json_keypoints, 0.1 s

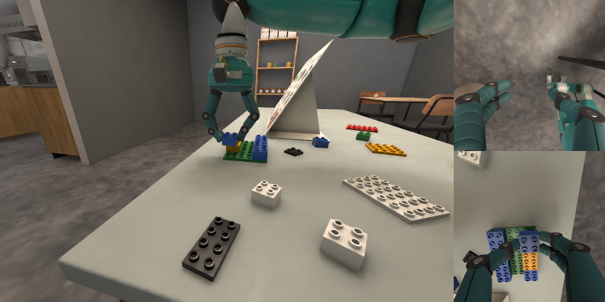R 497 -197 56, 0 0 -100, 60 80 0, 27, tips 0 -22 145, 12 22 147, -12 22 147. L 331 391 195, 0 0 -100, 0 -100 0, 60, tips 0 39 145, 12 -38 147, -12 -38 147. Base. Camera 171 -39 151, 85 -39 -35, -42 -91 0
{"right": {"points": [497.2, -197.5, 176.5, 482.8, -215.8, 56.5, 511.1, -178.2, 56.5], "thumb": [0.0, -22.3, 145.2], "index": [11.5, 21.8, 146.5], "middle": [-11.5, 21.9, 146.8]}, "left": {"points": [330.5, 391.4, 315.3, 330.5, 351.1, 195.3, 330.5, 431.5, 195.2], "thumb": [0.0, 39.3, 145.3], "index": [11.5, -38.2, 146.6], "middle": [-11.5, -38.2, 146.6]}, "base": [0.0, 0.0, 0.000]}

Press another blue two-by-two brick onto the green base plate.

{"right": {"points": [494.8, -198.0, 173.5, 486.5, -210.8, 53.4, 505.4, -185.6, 53.6], "thumb": [0.0, -7.3, 139.7], "index": [11.5, 9.8, 143.0], "middle": [-11.5, 8.9, 142.3]}, "left": {"points": [330.3, 391.4, 315.5, 330.3, 351.0, 195.5, 330.2, 431.5, 195.4], "thumb": [0.0, 39.1, 145.4], "index": [11.5, -38.9, 146.5], "middle": [-11.5, -38.9, 146.5]}, "base": [0.1, 0.0, 0.000]}
